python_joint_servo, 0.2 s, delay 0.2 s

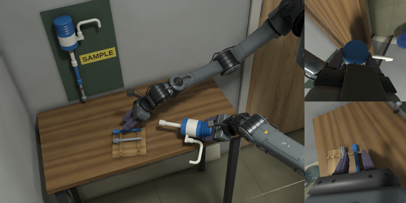R joints 42 13 -29 66 -3 -62 -137, 772 -233 849, 69 -18 -70, -25 -97 0, 40. L joints 72 33 -95 110 -31 -22 -57, 476 -64 860, 33 -66 -68, 51 73 -46, 68. Torso joints 348. Base. Camera 902 807 1947, -17 -70 -69, -95 30 -7
right.servo_j([0.739, 0.231, -0.504, 1.151, -0.057, -1.088, -2.399])
right.gripper.move(0.040)
left.servo_j([1.264, 0.573, -1.651, 1.922, -0.539, -0.389, -0.998])
left.gripper.move(0.068)
torso.move(0.348)
base.move(0.000, 0.000, 0.000)

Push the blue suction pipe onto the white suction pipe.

right.servo_j([0.734, 0.234, -0.518, 1.133, -0.050, -1.057, -2.393])
left.servo_j([1.263, 0.575, -1.651, 1.924, -0.536, -0.390, -1.001])
left.gripper.move(0.058)
